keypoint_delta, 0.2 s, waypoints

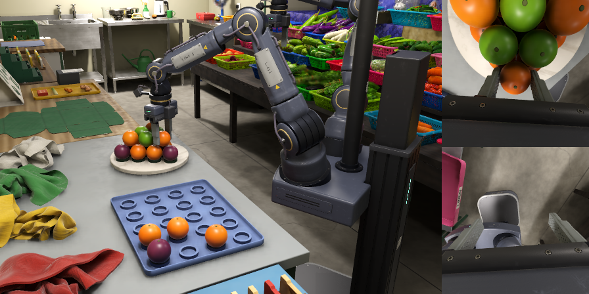R 220 256 1729, 0 100 0, 58 0 81, 110. L -188 496 1322, 0 100 0, 55 0 83, 48. Base. Camera 586, 0 37 93, 100 0 0

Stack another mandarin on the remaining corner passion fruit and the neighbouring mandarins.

R500500500500500500500500500 L499501500511500513492500487 B500500500
